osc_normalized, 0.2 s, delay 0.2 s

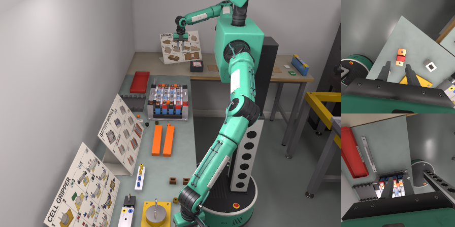R 358 -505 351, -1 0 -100, -100 0 1, 26. L 315 862 80, 1 0 -100, 92 39 1, 41. Base. Camera 373 1483 1056, 2 -84 -55, -100 -3 1

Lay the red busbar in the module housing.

[0.000, 0.000, 0.000, 0.000, 0.000, 0.000, 0.53, 0.033, 0.009, -0.106, 0.000, 0.000, 0.000, 0.25, 0.000, 0.000, 0.000]
